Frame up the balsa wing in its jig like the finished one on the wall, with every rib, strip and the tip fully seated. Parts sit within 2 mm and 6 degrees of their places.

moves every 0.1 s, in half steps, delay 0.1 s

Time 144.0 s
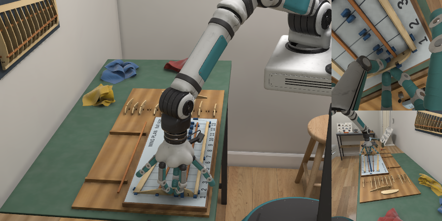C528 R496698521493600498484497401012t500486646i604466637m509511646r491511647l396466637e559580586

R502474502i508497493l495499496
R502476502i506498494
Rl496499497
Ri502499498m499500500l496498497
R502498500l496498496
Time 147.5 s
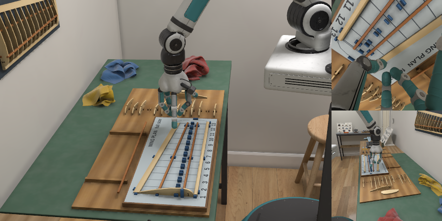C528 R498689617500600503408499540012t500486646i613463629m508512646r491511647l389464631e563548632

R503498572500536500500
R503498570500536500500
R503498570500538500500
R503498572500538502500
R503498572500538502500
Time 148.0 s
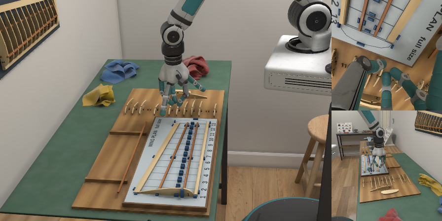C528 R499689636501600502428499569012t500486646i613463629m508512646r491511647l389464631e563547640

R505498570500538500500
R505498570500536500500
R503498572500536500500
R503498572500538500500
R505498570500538500500
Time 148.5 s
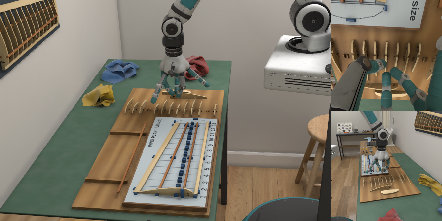C528 R499688655501600500456500590012t500486646i613463629m508512646r491511647l389464631e563547649

R503498570500538502500
R503498570502538502500
R503500570502536500500
R505506570500536500500
R505512570500538502500
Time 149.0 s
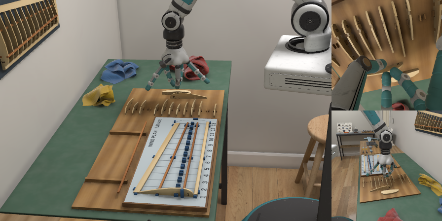C528 R500689673501600500490500599012t500486646i613463629m508512646r491511647l389464631e563548657

R503522556500532502500
R503536532500522500500
R503534512
R502516504502504500500
hold
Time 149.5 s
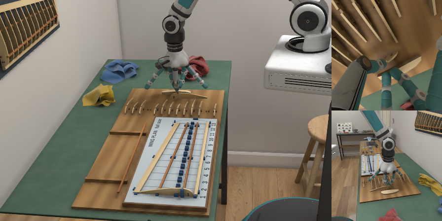C528 R500696681501600500508500600012t500486646i612463629m508512646r491511647l389464631e559553662

R504498500500500502500
hold
hold
R500512500
R500526500
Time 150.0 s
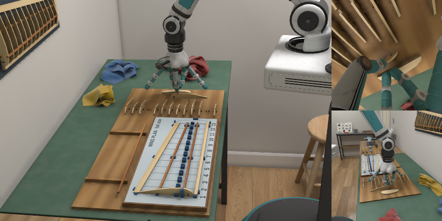C528 R500697681500600500508500600012t500486646i612463629m508512646r491511647l389464631e558553662

R502528502
R502520502
hold
R502502500
hold
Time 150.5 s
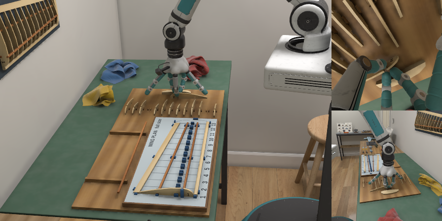C528 R500702681500600500508500600012t500486646i612463629m508512646r491511647l389464631e555556663

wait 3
Rt500503500m499497500r502497500
Rt500505500m498496500r503496500
Rm497496500r503496500
Rt500505500m497496500r504496500
Rt500505500m496495501r505495502
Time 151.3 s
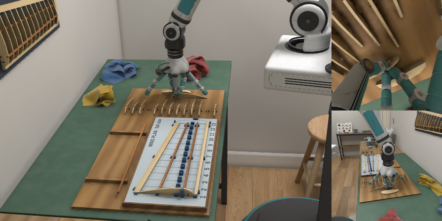C528 R500702681500600500508500600005t500490647i612463629m507509647r493508648l389464631e555556663

Rt500501499m497497500r504495501
Rt500504497i498501502m496496496r504496495l499500499
Rt500507494i496502504m495494493r506493491l502501502
Rt500509494i494502505m494493493r506494491l506502505
Rt500508495i494502505l507502506
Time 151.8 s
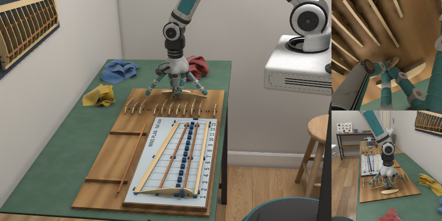C528 R500702681500600500508500600002t500492646i609464632m506508647r494507647l391465633e555556663

R502492502t500508496i494502505m494492495r506493495l507502506
R502480502i494502505l506502505
R502464500500498500500i494502504
R504444496500494500500i494502504
R503442480500482500500i494502504r507493495
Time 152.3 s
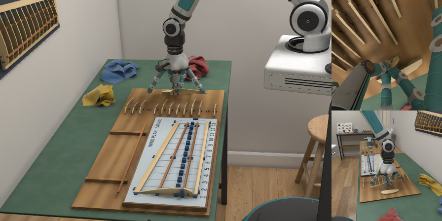C528 R500695681500600500505500600002t500492646i600467639m506508647r494507647l400468640e560552661

R504456452500468500500i493502504
R503476428500458500500
R502488420500454500500i493502504
R504494420500452498500i494502503
R504496420498454498500
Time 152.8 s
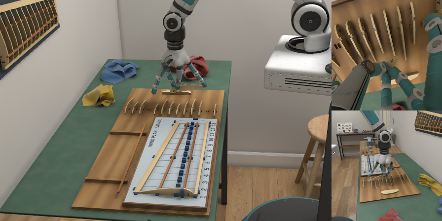C528 R500689663500600501469499595002t500492646i592470644m507508647r494507647l401468641e564547652

R504498420498454500500
R504498420498454500500
R504498420498454500500
R504498420498454500500
R504498420498454500500
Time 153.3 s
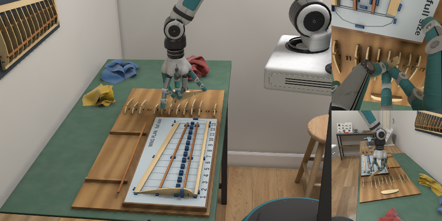C528 R501689641500600500432500573002t500492646i589471645m507508647r494507647l401468641e564546643

R504498420498454500500
R504498420500454500500
R504498420500454500500
R504498420498454500500
R504498420498456500500
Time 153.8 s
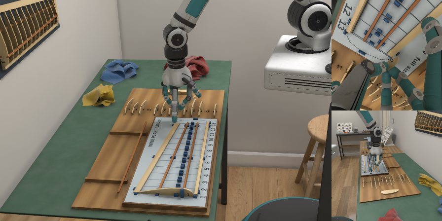C528 R501689621500600501409500541002t500492646i589471645m507508647r494507647l401468641e564547635

R504498420498456500500
R504498420498454500500
R504498420498454500500
R504498420498454500500
R504500420498454500500
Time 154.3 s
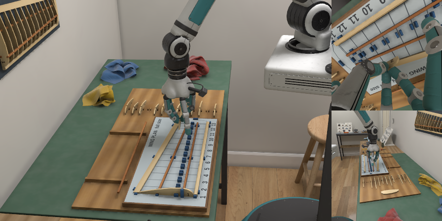C528 R502689597500600500400500496002t500492646i589471645m507508647r494507647l401468641e564550623

R504498420498454500500
R502498420500454500500
R504498420500454500500
R504498420498454502500
R504498420498454500500
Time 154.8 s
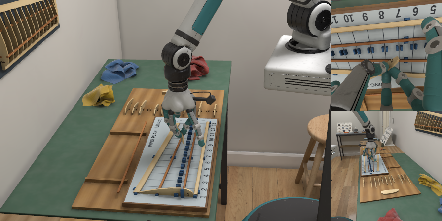C528 R502689575500600501411500454002t500492646i589471645m507508647r494507647l401468641e563554613

R504498420498454500500
R504498420498454500500
R504498420500454500500
R504498420500454500500
R504498420498454500500
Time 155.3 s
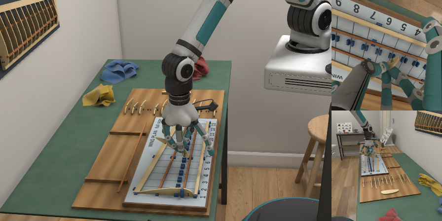C528 R503689553500600501439501421002t500492646i589471645m507508647r494507647l401468641e563560603

R504498420498454500500
R502500420498454500500
R504506420498454500500
R503516432498460500500
R504526452500468502500m493493494r508493494
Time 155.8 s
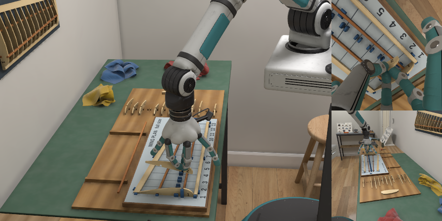C528 R503691531501600500476500403002t500492646i589471645m507508647r494507647l401468641e562570592

R503524474500478502500
R502512490
R500502500498498500500r506493495
R502498504
hold
